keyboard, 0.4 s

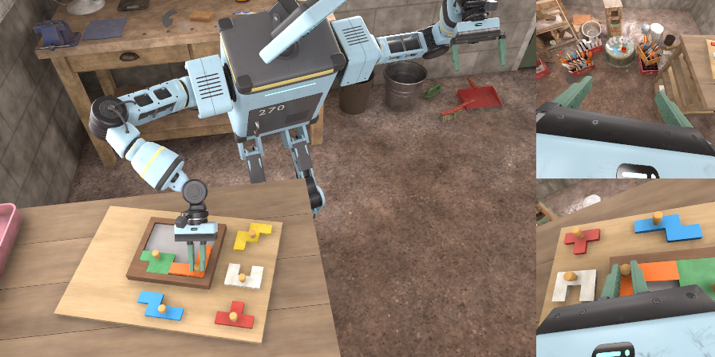R -260 1015 613, -1 68 -74, -100 1 3, 19. L 559 708 1058, 1 62 -78, -99 13 9, 110. Base. Camera 1078, -5 74 68, 100 6 0

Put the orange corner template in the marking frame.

R> d1 f6 s2 e1 x18
